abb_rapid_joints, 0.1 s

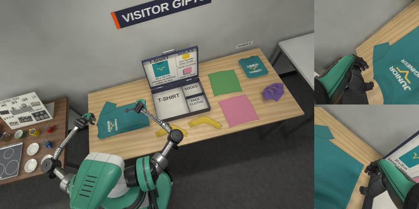R joints 74 49 -56 100 51 -79 43, 605 -213 954, 0 0 -100, 100 0 0, 46, tips 15 17 124, 21 77 125, 4 77 126, -13 77 122, -28 80 109. L joints 92 54 -80 101 -121 70 -129, 601 208 955, 0 0 -100, -100 -1 0, 45, tips 15 -17 124, 21 -77 125, 4 -77 125, -13 -77 122, -28 -79 109. Torso joints 220. Base. Camera -131 -415 2270, 48 4 -87, -20 -97 -16
T_ROB_R: MoveAbsJ [74.0,49.0,-56.2,99.6,50.9,-79.2,42.7], vmax, fine, tool0;
T_ROB_R: g_MoveTo 45.5;
T_ROB_R: Set_thumb [14.7,16.8,124.5];
T_ROB_R: Set_index [21.1,77.4,125.2];
T_ROB_R: Set_middle [3.8,77.1,125.6];
T_ROB_R: Set_ring [-12.5,77.4,121.8];
T_ROB_R: Set_little [-27.7,79.9,109.1];
T_ROB_L: MoveAbsJ [92.2,53.8,-79.6,100.8,-120.7,70.4,-129.5], vmax, fine, tool0;
T_ROB_L: g_MoveTo 45.4;
T_ROB_L: Set_thumb [14.8,-16.8,124.3];
T_ROB_L: Set_index [20.7,-77.0,125.1];
T_ROB_L: Set_middle [4.0,-77.3,125.0];
T_ROB_L: Set_ring [-12.5,-77.4,121.7];
T_ROB_L: Set_little [-27.9,-79.2,109.4];
Set_torso [219.8];
Set_base [0.0,0.0,0.0];

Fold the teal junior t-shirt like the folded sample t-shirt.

T_ROB_R: MoveAbsJ [75.0,46.0,-58.3,93.3,49.9,-76.0,40.9], vmax, fine, tool0;
T_ROB_R: g_MoveTo 45.8;
T_ROB_R: Set_thumb [14.8,16.4,124.5];
T_ROB_R: Set_index [21.0,77.5,125.2];
T_ROB_R: Set_middle [3.8,77.2,125.6];
T_ROB_R: Set_ring [-12.5,77.5,121.8];
T_ROB_R: Set_little [-27.0,79.7,109.1];
T_ROB_L: MoveAbsJ [91.3,50.4,-80.2,94.6,-121.5,67.8,-131.4], vmax, fine, tool0;
T_ROB_L: g_MoveTo 45.7;
T_ROB_L: Set_thumb [15.0,-16.5,124.3];
T_ROB_L: Set_index [20.6,-77.1,125.1];
T_ROB_L: Set_middle [4.0,-77.4,124.9];
T_ROB_L: Set_ring [-12.5,-77.6,121.7];
T_ROB_L: Set_little [-27.9,-79.4,109.4];
Set_base [0.2,0.2,0.0];
